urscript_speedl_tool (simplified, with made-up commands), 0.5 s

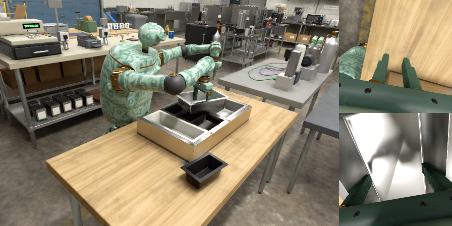R 206 515 1180, 0 100 0, -50 0 87, 99. L 338 513 1635, 0 100 0, 82 0 -57, 27. Base. Camera 1431, 3 45 89, 100 -6 0

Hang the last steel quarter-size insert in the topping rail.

right: speedl(in_tool([-0.162, 0.171, 0.017, 0.01, -0.01, -0.49]), a=5)
right: rq_move(15)
left: speedl(in_tool([0.000, 0.000, 0.000, 0.00, 0.00, 0.00]), a=5)
left: rq_move(193)
set_base([0.000, 0.000, 0.000])
